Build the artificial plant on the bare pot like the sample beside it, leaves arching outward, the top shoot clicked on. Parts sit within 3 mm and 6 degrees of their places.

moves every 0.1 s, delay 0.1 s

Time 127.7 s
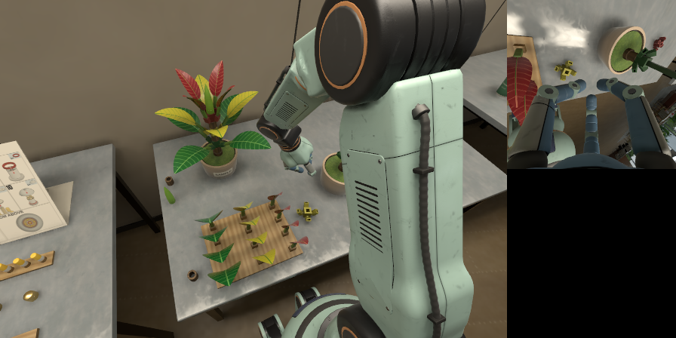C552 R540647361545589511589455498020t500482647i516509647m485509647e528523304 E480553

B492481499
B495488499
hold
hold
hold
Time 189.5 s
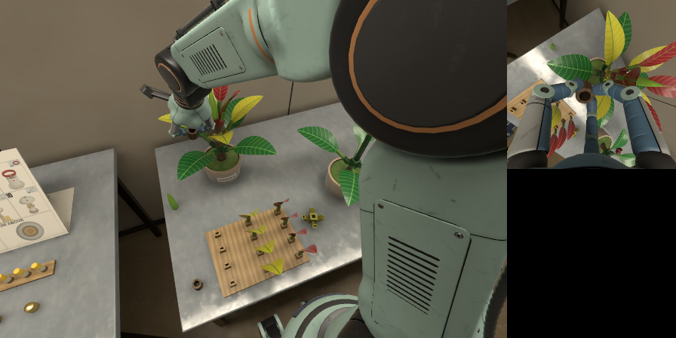C552 R465603363478590539568485572020t500478646i508505642m481511646e528509278 E480553

R566495497495503496500
R566495496495503496500
R568495497495503496500
R568495498496502497500
R567496500496502497500
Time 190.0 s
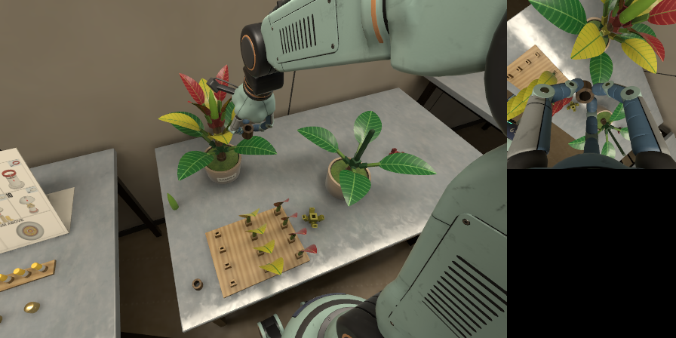C552 R501600360484593533570487570020t500478646i508505642m481511646e540505267 E480553

R569496502496502496500
R567498505497501496500
R567499508497500497500
R568500510497500497500
R568501513498499497500
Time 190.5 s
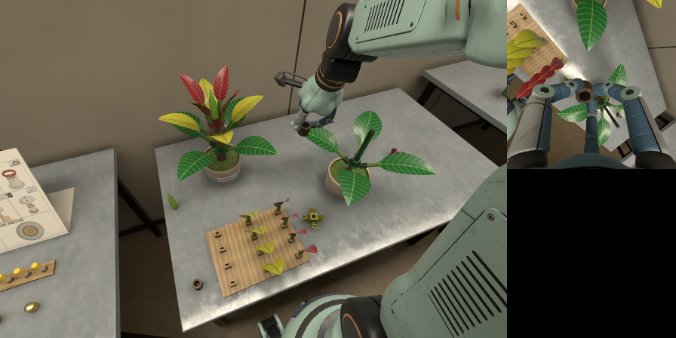C552 R538599362489595528570488570020t500478646i508505642m481511646e543504266 E480553

R568503516498498497500i500499500m509486494
R566504517499498498500
R566504518499498498500
R566505519499498498500
R561507518499498498500
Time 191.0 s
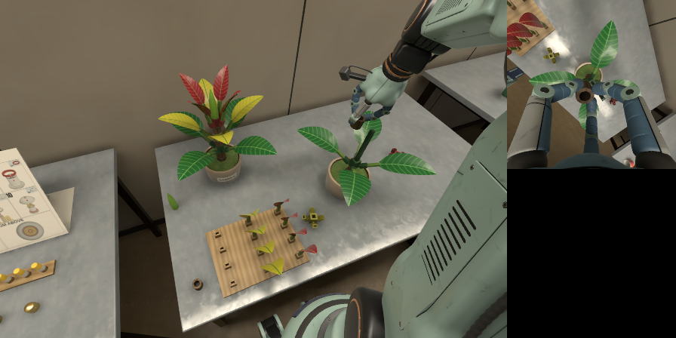C552 R573600371490596525567488573020t500478646i509505642m481511646e550508280 E480553

R550513514500498498500
R536518510
R519518506500499499500
R507514503
R502508501
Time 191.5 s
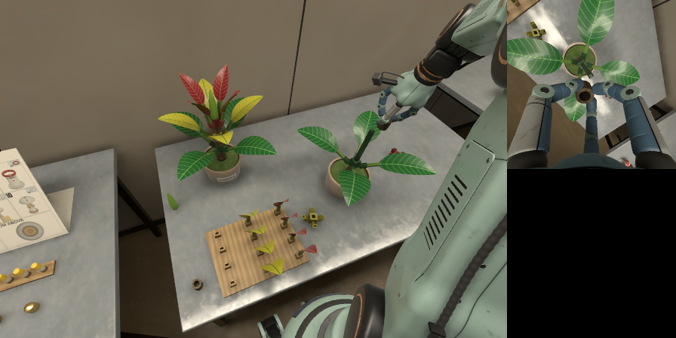C552 R590608376491597524565487575020t500478646i509505642m481511646e558513290 E480553

hold
hold
R500500500
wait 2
R497507509498501499500
R494514518495501499500
